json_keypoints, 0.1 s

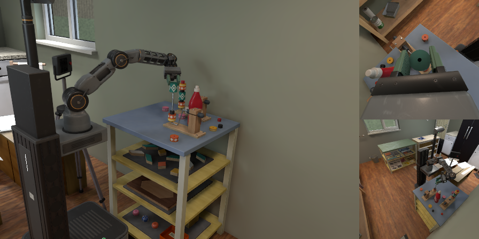R 511 -295 1182, -55 -66 -51, -77 63 1, 44. Base. Camera -695 -1289 1527, 74 58 -35, 63 -78 6
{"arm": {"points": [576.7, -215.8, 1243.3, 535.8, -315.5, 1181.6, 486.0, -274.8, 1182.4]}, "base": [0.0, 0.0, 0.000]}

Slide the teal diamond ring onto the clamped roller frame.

{"arm": {"points": [576.8, -215.7, 1238.0, 532.5, -312.7, 1176.3, 489.3, -277.4, 1176.9]}}
